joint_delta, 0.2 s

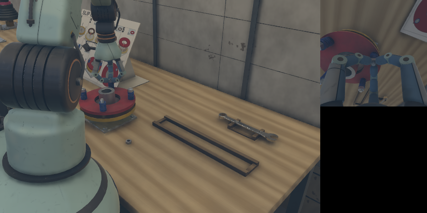R joints -43 31 106 -8 38 59, 342 331 106, 0 0 -100, 99 -17 0, 12, tips 0 -14 132, 12 7 132, -12 8 132. Torso joints 285. Base. Camera -217 -504 544, 61 63 -48, 72 -70 0

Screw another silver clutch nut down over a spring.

R499500500499501501507t500496500i504502500m496502500 B500500500
